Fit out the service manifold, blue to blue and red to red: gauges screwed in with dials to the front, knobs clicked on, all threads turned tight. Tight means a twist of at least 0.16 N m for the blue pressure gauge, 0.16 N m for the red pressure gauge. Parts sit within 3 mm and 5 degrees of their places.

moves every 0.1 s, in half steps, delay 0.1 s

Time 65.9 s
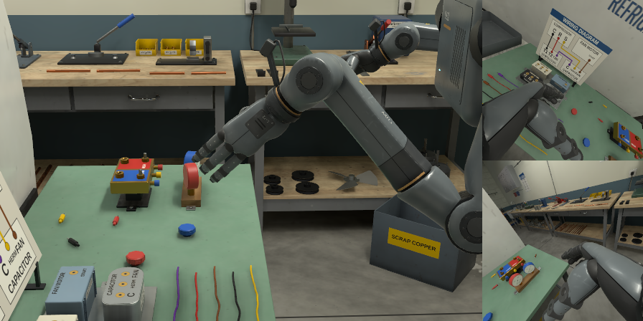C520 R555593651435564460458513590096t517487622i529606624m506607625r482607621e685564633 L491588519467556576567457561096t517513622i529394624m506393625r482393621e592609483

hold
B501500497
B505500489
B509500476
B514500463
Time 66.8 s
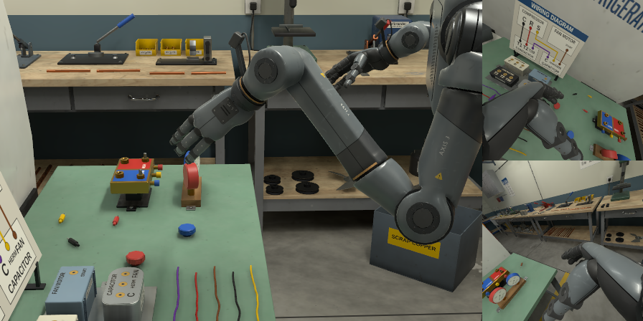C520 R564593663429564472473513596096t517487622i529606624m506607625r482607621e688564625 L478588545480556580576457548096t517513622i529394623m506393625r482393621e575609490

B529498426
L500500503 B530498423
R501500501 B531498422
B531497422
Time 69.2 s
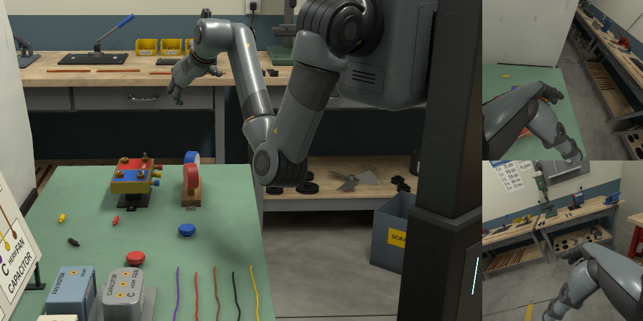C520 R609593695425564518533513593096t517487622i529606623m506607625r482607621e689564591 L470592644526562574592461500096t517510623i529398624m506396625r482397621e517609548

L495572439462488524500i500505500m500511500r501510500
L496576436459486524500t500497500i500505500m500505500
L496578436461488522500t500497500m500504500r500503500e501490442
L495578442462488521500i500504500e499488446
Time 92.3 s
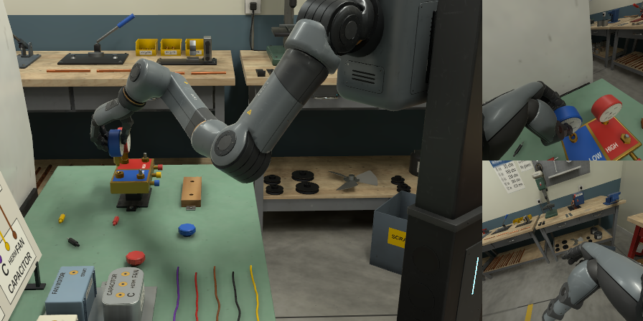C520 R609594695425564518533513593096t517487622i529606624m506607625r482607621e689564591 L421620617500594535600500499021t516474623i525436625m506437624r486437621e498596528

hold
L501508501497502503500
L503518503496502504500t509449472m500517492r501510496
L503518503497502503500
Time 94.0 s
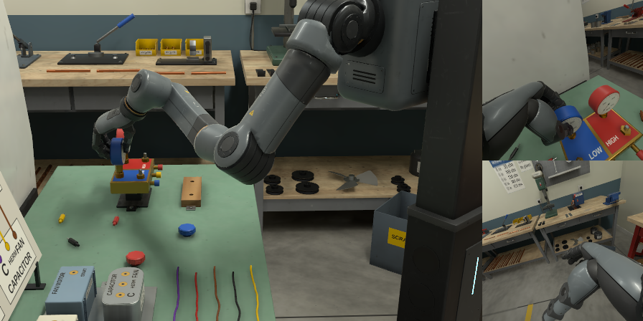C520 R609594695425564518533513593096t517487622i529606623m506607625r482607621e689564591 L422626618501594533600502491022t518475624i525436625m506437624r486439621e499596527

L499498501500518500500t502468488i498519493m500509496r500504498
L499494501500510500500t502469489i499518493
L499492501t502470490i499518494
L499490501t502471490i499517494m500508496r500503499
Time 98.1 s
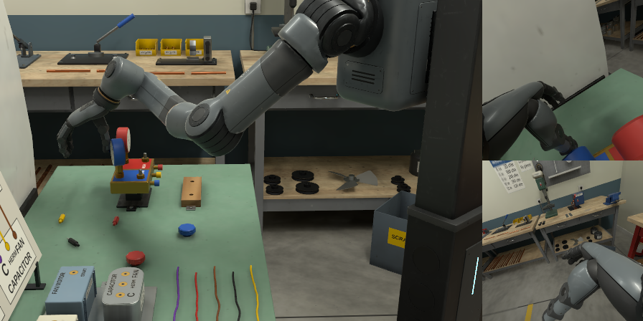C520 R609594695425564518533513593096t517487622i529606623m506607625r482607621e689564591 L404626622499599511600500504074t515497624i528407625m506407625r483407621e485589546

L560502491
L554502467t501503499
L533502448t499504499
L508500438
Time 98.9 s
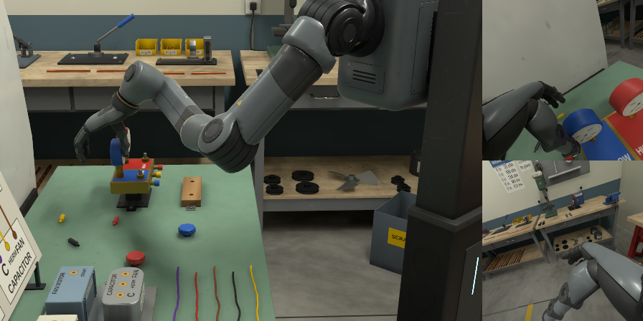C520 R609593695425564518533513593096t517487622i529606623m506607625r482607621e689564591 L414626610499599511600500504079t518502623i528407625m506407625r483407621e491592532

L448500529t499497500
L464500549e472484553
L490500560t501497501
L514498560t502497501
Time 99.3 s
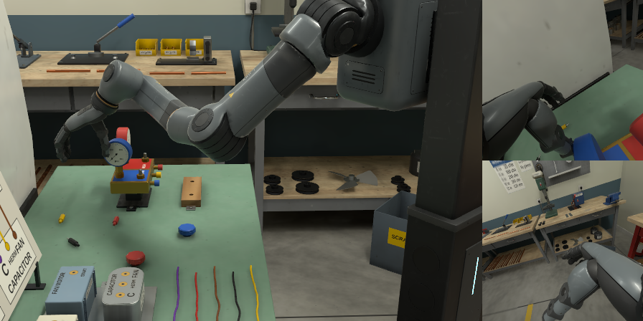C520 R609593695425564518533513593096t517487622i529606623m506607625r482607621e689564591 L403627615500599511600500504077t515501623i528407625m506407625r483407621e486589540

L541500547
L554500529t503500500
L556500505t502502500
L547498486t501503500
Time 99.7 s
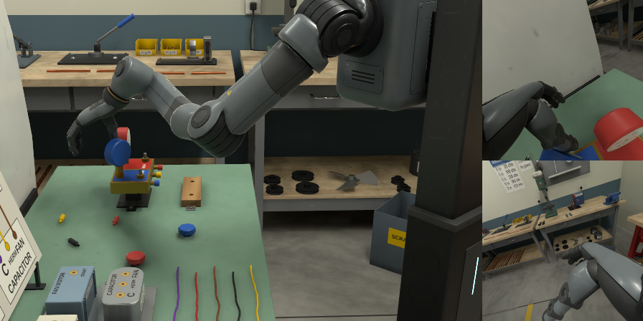C520 R609594695425564518533513593096t517487622i529606623m506607625r482607621e689564591 L410627625499599511600500504073t517496624i528407625m506407625r483407621e486590546

L527500486t500504500
Lt499504499
hold
Lt498502499
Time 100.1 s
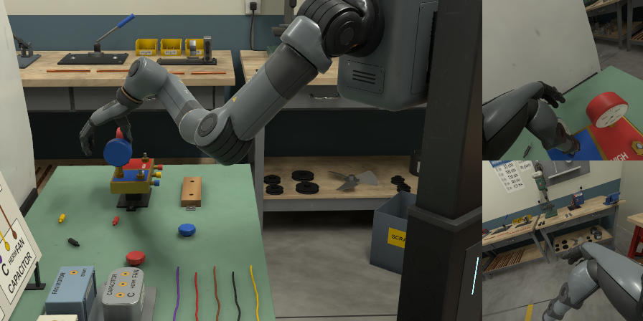C520 R609593695425564518533513593096t517487622i529606623m506607625r482607621e689564591 L416626623499599511600501504076t519500624i528407625m506407625r483407621e489593543

L503500497
L511498482
L517498462
L505500446t498499500e509498451
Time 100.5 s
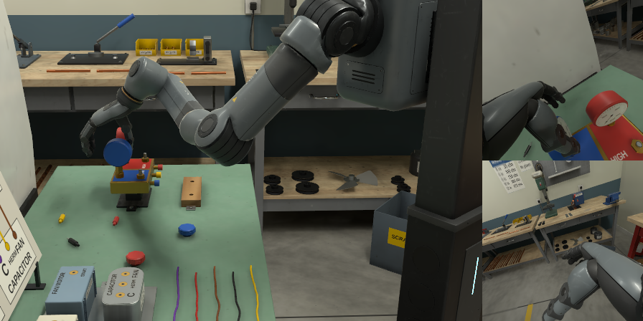C520 R609594695425564518533513593096t517487622i529606623m506607625r482607621e689564591 L417626622499599511600500504078t518501623i528407625m506407625r483407621e490593541

L486502440
L464500449
L447500470t498498500
L439500499
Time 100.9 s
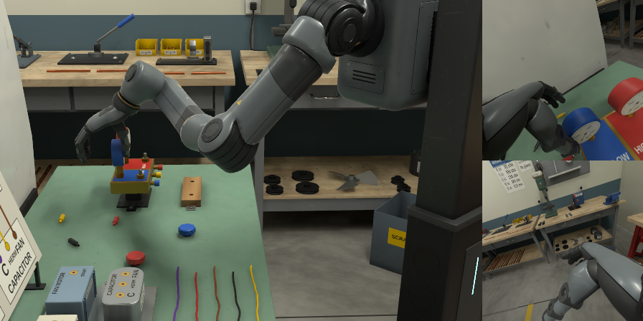C520 R609593695425564518533513593096t517487622i529606623m506607625r482607621e689564591 L415627611499599511600500504078t517502623i528407625m506407625r483407621e491592532

L444500525t499497501
L460500545t501497501
L482500557t502497501
L510500558t503497501
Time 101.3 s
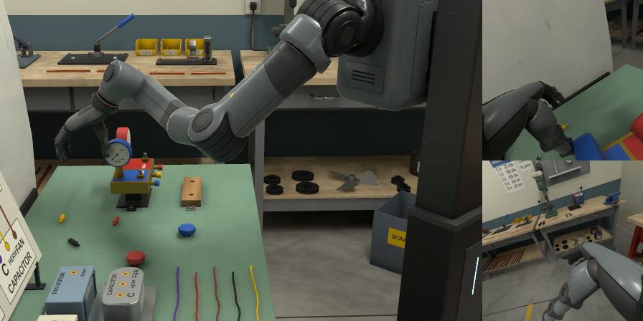C520 R609593695425564518533513593096t517487622i529606623m506607625r482607621e689564591 L403627614500599511600500504077t514500623i528407625m506407625r483407621e486589540

L533500554
L552500533t503500500
L562498508e516516479
L559500478t501503499
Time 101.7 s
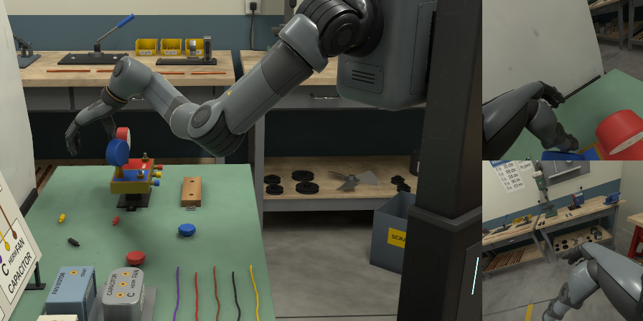C520 R609594695425564518533513593096t517487622i529606623m506607625r482607621e689564591 L411627625499599511600500504072t518495624i528407625m506407625r483407621e487591545

L546500458t500504499
L525502453t499504499
L506502456t498503499
L489502464
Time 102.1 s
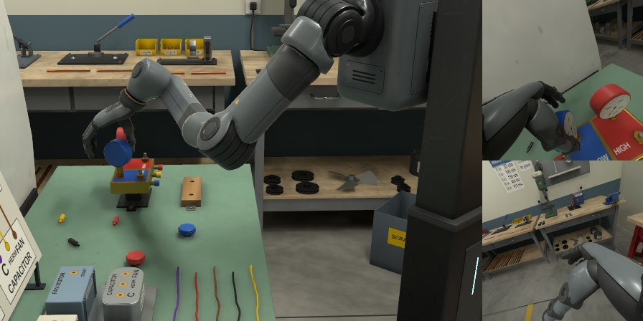C520 R609593695425564518533513593096t517487622i529606623m506607625r482607621e689564591 L419627618499599511600501504076t519499624i528407625m506407625r483407621e491594537

L480500472
L474500481t498500500
L472498485
L472498488t496496501
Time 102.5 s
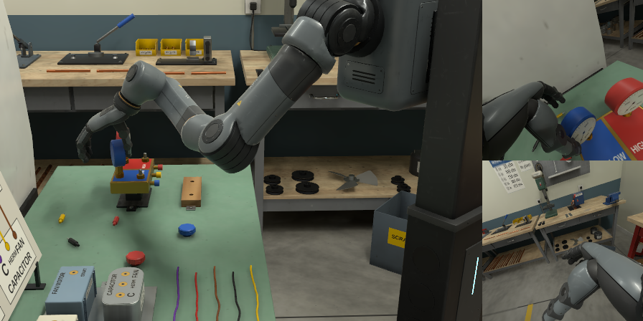C520 R610594695425564518533513593096t517487622i529606623m506607625r482607621e689564591 L416627612500599511600500504082t519505623i528407625m506407625r483407621e491593533

L473500492t496493501
L478500493t496490501
Lt497487502
Lt497485502
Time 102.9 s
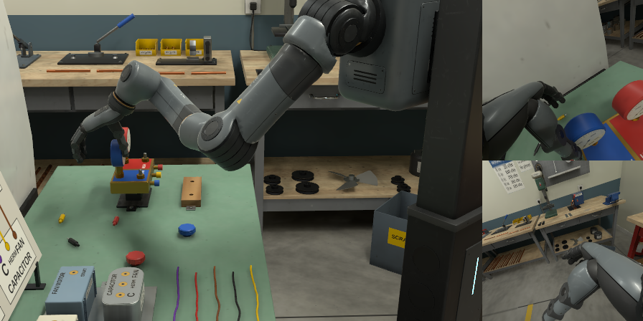C520 R610594695425564518533513593096t517487622i529606624m506607625r482607621e689564591 L414626611499599511600500504086t517509622i528407625m506407625r483407621e491592533

Lt498483502
L492504500t499481502
L510500499t500479502
L528494498t500479501
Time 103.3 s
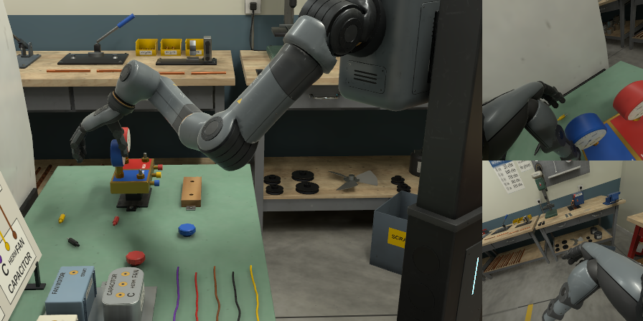C520 R610594695425564518533513593096t517487622i529606623m506607625r482607621e689564591 L414626611499599511600500504083t515506623i528407625m506407625r483407621e491593533

L523476498t501482501e502496487
L508456500e489488494
L501446501t501493500
L500452503t501498500
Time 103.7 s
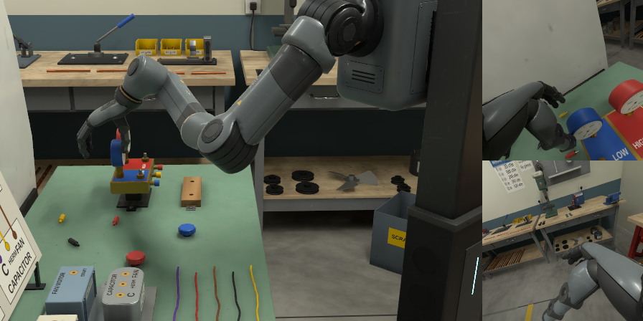C520 R609593695425564518533513594096t517487622i529606623m506607625r482607621e689564591 L418621610499599511600501505066t515490624i528407625m506407625r483407621e491592531

R500500500 L498470504t501509500
L500488503t501512500
Lt501511500
hold
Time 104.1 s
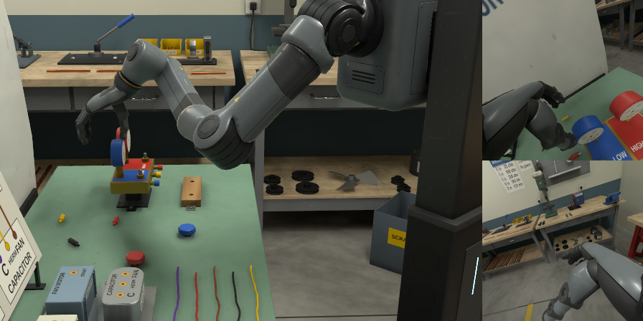C520 R609594695425564518533513593096t517487622i529606623m506607625r482607621e689564591 L418615611499599511600500504070t516493624i528407625m506407625r483407621e489591532

R500500500 L500500497
Lt500503500i500498500m500506499r500501500
Lt500506499i501494500m500526491r501516497
Lt500510499i501490500m500541474r503543480
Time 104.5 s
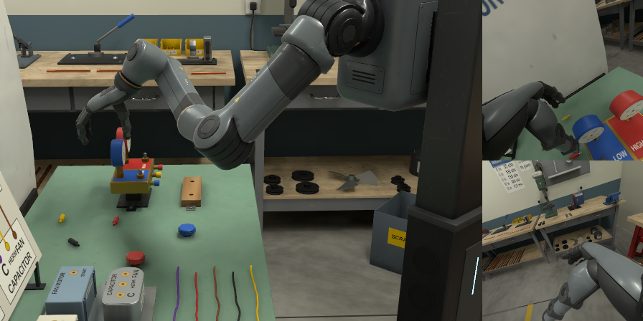C520 R609594695425564518533513593096t517487622i529606623m506607625r482607621e689564591 L418615611499599511600500504076t517499624i528407625m506408624r483407621e489591532

Lt500512498i501490499m500540461r503548461
Lm500524461r502534451
Li500498499r501514468
Lr500503487
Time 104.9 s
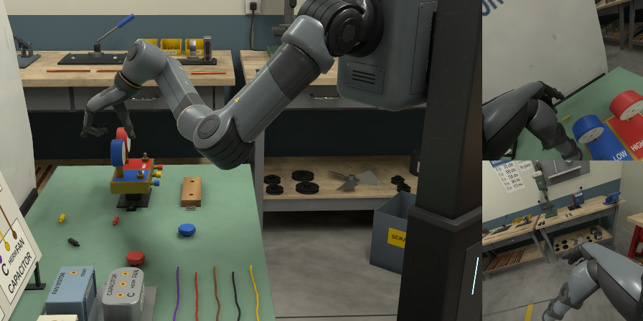C520 R609594695425564518533513593096t517487622i529606623m506607625r482607621e689564591 L418615611499599511600500504071t517512622i529396624m506454587r487457585e489591532

Lm500501496r500500494
L503502497t500497501i500501500
L522514485501492501500t500492502i499506500
L542526469504484502500t500489502i499509500
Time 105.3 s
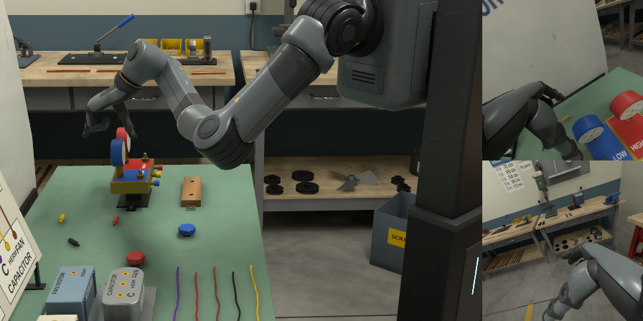C520 R609594695425564518533513593096t517487622i529606623m506607625r482607621e689564591 L418615611499599511600500504069t517513622i528400625m506456575r487460568e490591531

L560534456507476502500t500489501i499508499
L570538449508472500500t500488500i499507499
L572540448508472500500t500496500i500501500m500500499e566524453
L572542448507472502500t500501500i500501500m500500499e568518453
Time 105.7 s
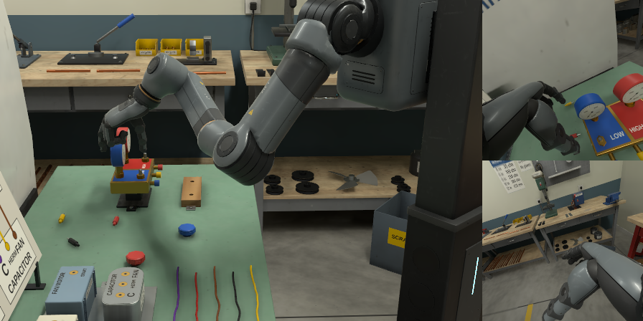C520 R609593695425564518533513593096t517487622i529606623m506607625r482607621e689564591 L430621602496599516598501521050t517499624i527410625m506456575r487460567e501597524

L573544446506472500500t500498500i500502500m500499500e574516456
L572544448507472499500t500494500i499506500m500500499r500500499e575512461
L572544448508472500500t500499500i500501500m500500501r500501500e579508462
L573544446507472502500t500501500i500501500r500501500e581504464
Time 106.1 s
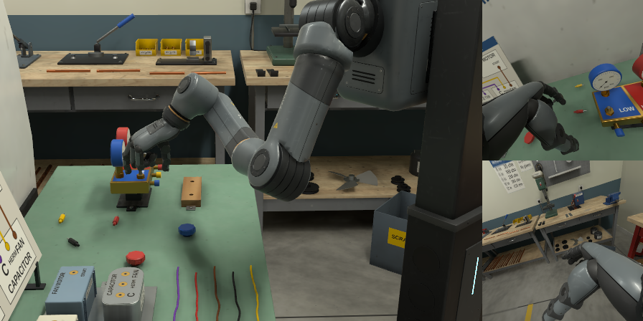C520 R609594695425564518533513593096t517487622i529606623m506607625r482607621e689564591 L446630591491598520591500541045t517496624i527413625m506456574r487460567e517600514

L574544448507470502500t500500499i500499500m500500501r500500501e582498465
L573544449508470500500t500499500e581492469
L564544455507474499500r500499500
L553546463506476500500
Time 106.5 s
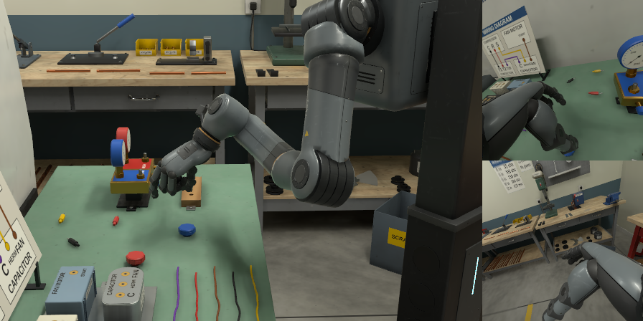C520 R609593695425564518533513593096t517487622i529606623m506607625r482607621e689564591 L462640580485596524580498560044t517495623i527413625m506456575r487460567e535600506

L534548475504478502500
L516544488504484502500
L506528497503492500500
hold
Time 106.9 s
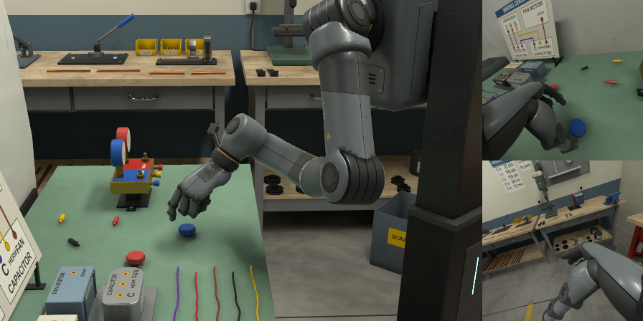C520 R609593695425564518533513593096t517487622i529606623m506607625r482607621e689564591 L470649574480595525570496572044t517495624i527413625m506456575r487459567e546599505

hold
hold
L497510503t500498500i500504500e492500500
L495522507e490504504
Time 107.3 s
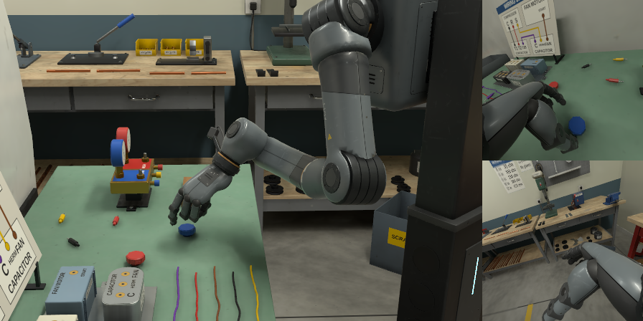C520 R609593695425564518533513593096t517487622i529606623m506607625r482607621e689564591 L470651574480595525569495572044t517495624i527413625m506456575r487459567e546599505

L494530508t500498500i500504500e491506508
L493530507t500498500i500504500
L494528505t500498500i500505500
L497524506
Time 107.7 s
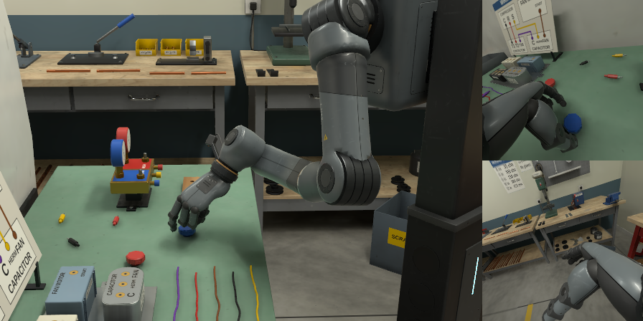C520 R609593695425564518533513593096t517487622i529606623m506607625r482607621e689564591 L469656576480595525569495572040t517493624i527418625m506456575r487459567e544600507

L497516506t500498500i500505500
L497510503t500498500i500505500
L499506501t500498500i500506500
Lt500497500i500506500
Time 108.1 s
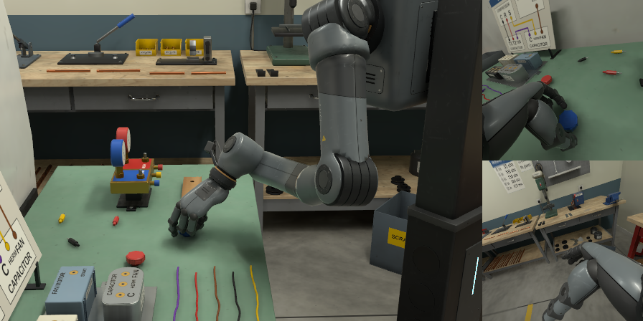C520 R609594695425564518533513593096t517487622i529606623m506607625r482607621e689564591 L468660577480595525569495572035t517491624i526424625m506456575r487459567e544601508

Lt500497500i500506500
Lt500496500i500506500
Lt500495500i500506500
Lt500495500i500506500
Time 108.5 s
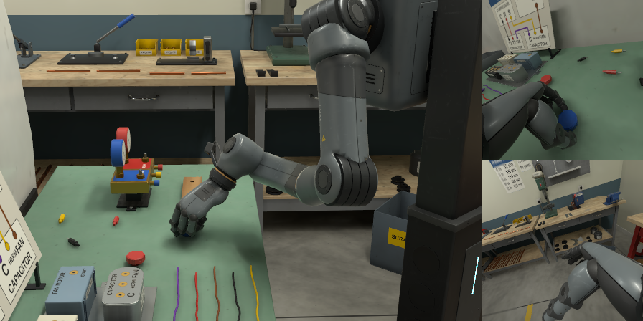C520 R609594695425564518533513593096t517487622i529606623m506607625r482607621e689564591 L468660577480595525569495572027t517487624i525432625m506456575r487459567e544601508

Lt499495500i499506500
Lt500497500i500504499
Lt500491499i499509497m500500498r500500498
Lt502485498i499514495m500500497r500500497
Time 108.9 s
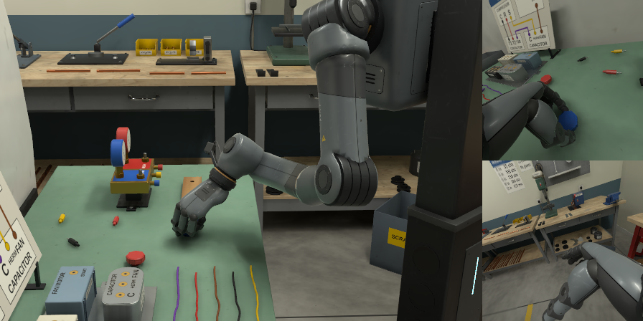C520 R609594695425564518533513593096t517487622i529606623m506607625r482607621e689564591 L468660577480595525569495572023t516485624i525435626m506456575r487459567e544601508

Lt502482497i499515495
Lt503481497i499516495m500500497r500500497
Lm500500497r500500497
L500492500i499517494m500500497
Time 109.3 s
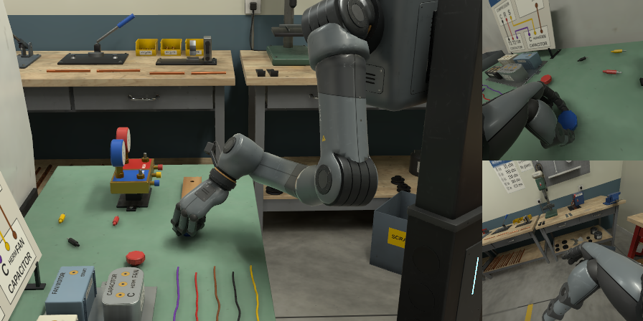C520 R609594695425564518533513593096t517487622i529606623m506607625r482607621e689564591 L468660577480595525569495572021t516483624i525436625m506456572r487459564e544601508

L499482501m500500497r500500497
L496466504
L490450512501498499500m500500497r500500497e488504505
L475444531500496500500
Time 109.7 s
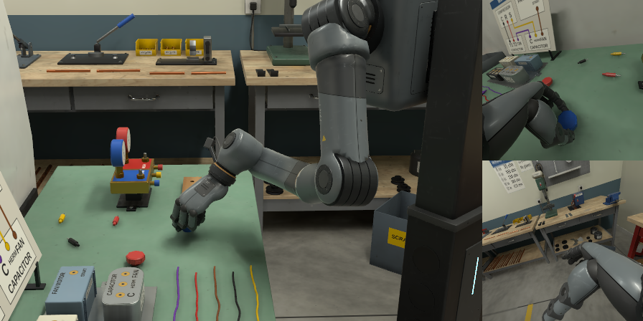C520 R609594695425564518533513593096t517487622i529606623m506607625r482607621e689564591 L468656577480595525569495572021t516483624i525437625m506456568r487459560e544601508

L457446551500494500500m500500497r500499498
L446452563500492500500
L441456568500492500500e436528581
L442458570500492500500m500499498r500499499e433518584
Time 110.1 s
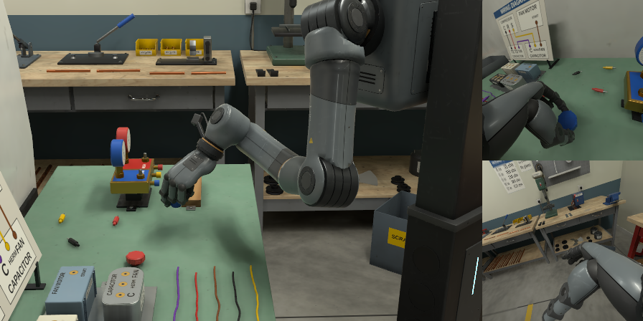C520 R609593695425564518533513593096t517487622i529606623m506607625r482607621e689564591 L459645587479594525566495575021t516483624i525437625m506456565r487459558e536607519

L442458567500490500500e434510585
L443458566500492500500
L445460564500492500500
L451464559499492501500
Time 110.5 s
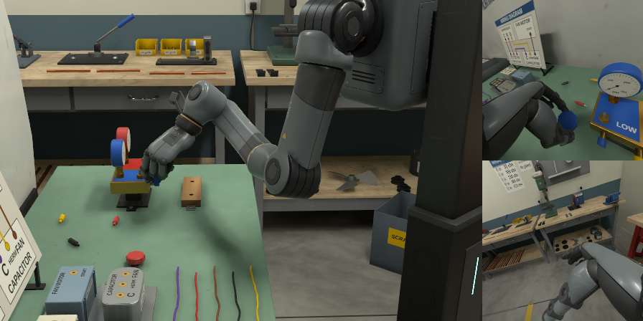C520 R609593695425564518533513593096t517487622i529606623m506607625r482607621e689564591 L446636602477595523561495579021t516483624i525437625m506455563r486458557e521609537

L458474549499494501500
L472490534501496501500
L482504522
L491506508
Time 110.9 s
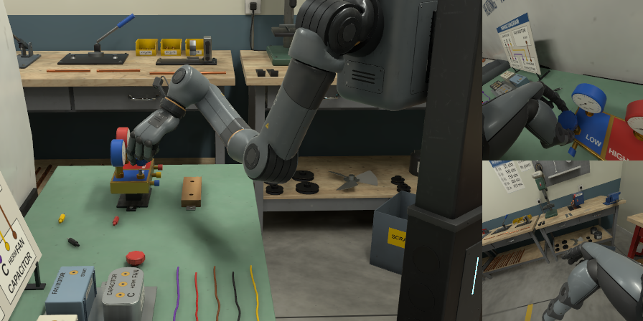C520 R609594695425564518533513593096t517487622i529606623m506607625r482607621e689564591 L437630613475595521557496582021t516483624i525437625m506455563r486458557e512607552

hold
L500500500
hold
hold
L501502499506500503500t505482497
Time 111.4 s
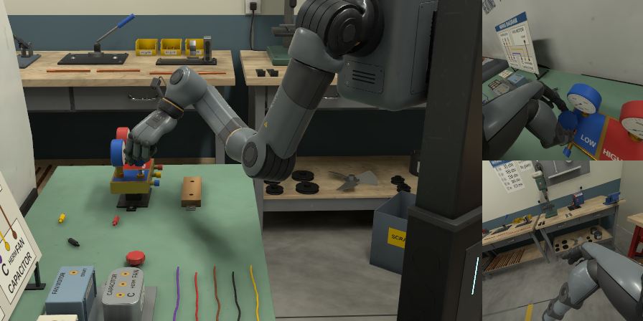C520 R609594695425564518533513593096t517487622i529606623m506607625r482607621e689564591 L436631614475594522557496582021t516483624i525437625m506455563r486458557e512607552

L501504499511500506500
L503506497512500508500
L503506497510500507500e509504478
L501506499510500507500
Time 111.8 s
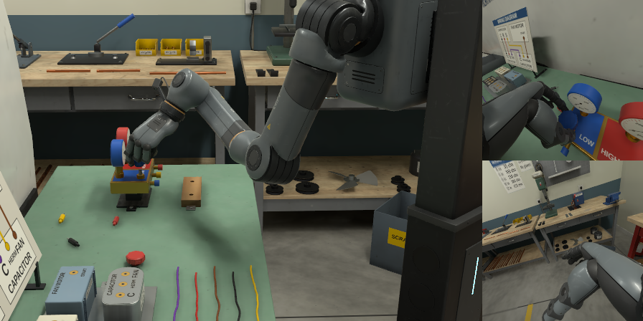C520 R609594695425564518533513593096t517487622i529606623m506607625r482607621e689564591 L436632614471591529557492582021t518483624i525437625m506455563r486458557e514608548

L500506497512500508500
L501506499512502508500
L503506497512502508500t502482496
L503506497512500508500
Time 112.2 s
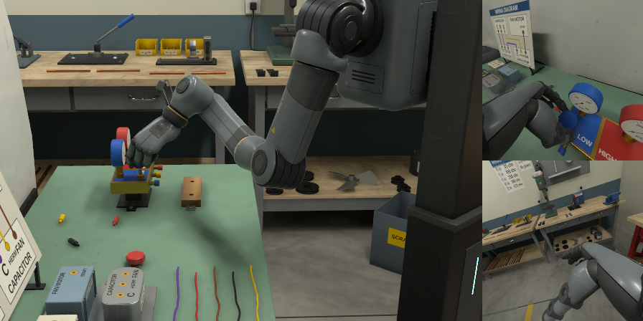C520 R609594695425564518533513593096t517487622i529606623m506607625r482607621e689564591 L436633614467587535558489581021t518483624i525437625m506455563r486458557e517609545

L501506499510500507500
L501508499507500505500
L500508500
L500510500500500500500
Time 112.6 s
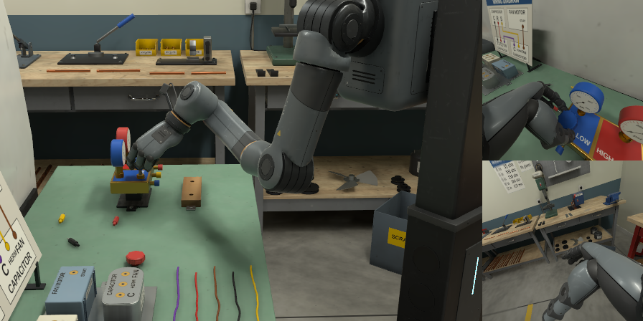C520 R609594695425564518533513593096t517487622i529606623m506607625r482607621e689564591 L437635613463583542559486580021t517483623i525436625m506455563r486458557e520609541

L500512500
L500514500
L500512500
L500512500
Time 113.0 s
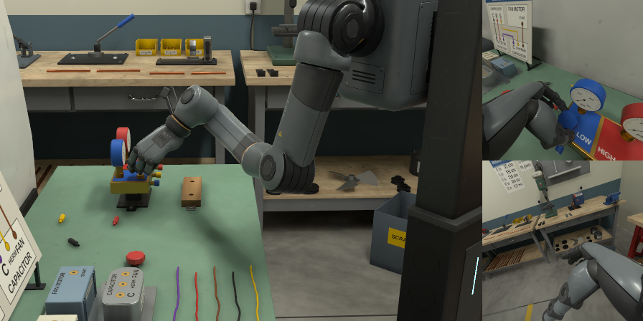C520 R609594695425564518533513593096t517487622i529606624m506607625r482607621e689564591 L437637613463583542559486580021t517483623i525437625m506455563r486458557e520610541

L499512499
L499510499
hold
hold
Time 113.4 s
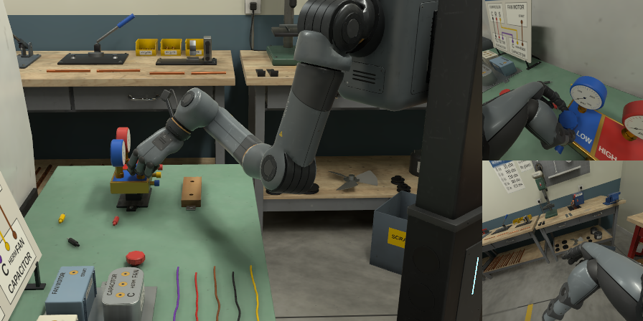C520 R609594695425564518533513593096t517487622i529606623m506607625r482607621e689564591 L437638614463583542559486580021t518483623i525437625m506455563r486458557e521610541

L500504500t501485498i499514496
L500502500t500494499i499506498
L499500499t500501500i500499500
L500498500
L501490501t500501500i500498500
L503482503t500502500i500498500
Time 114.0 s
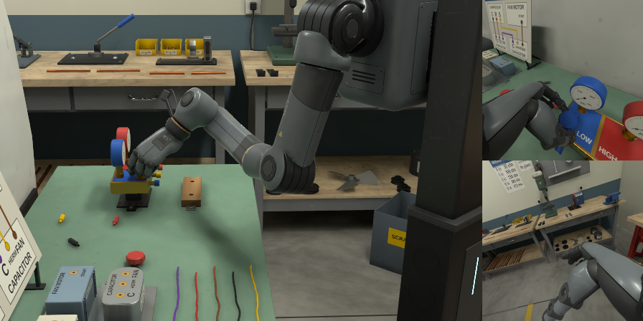C520 R609594695425564518533513593096t517487622i529606623m506607625r482607621e689564591 L437638614463583542559486580024t517486623i525435625m506455563r486458557e521610542

L508476509t500504500i500495500m500500501e493498504
L515478516t500509500i502484500m500501505r500501505
L520484522t500512500i502481500m500502507r500502506
L524490529t500514500i502479499m500502508r500502507
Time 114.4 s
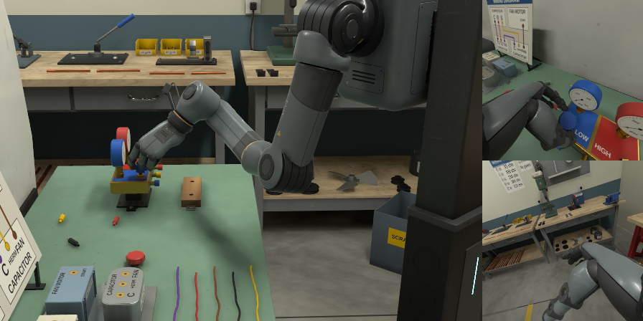C520 R609593695425564518533513593096t517487622i529606623m506607625r482607621e689564591 L438634615463583542559486580031t517489623i526428625m506455565r487458558e520609542

L524496529t499508500i501488499m500500506r500501505
L520500525496500498500t500502500i501495500m500499504r500500504
L512498519478498485500t500497500m500499503
L506492519463498474500t500496500
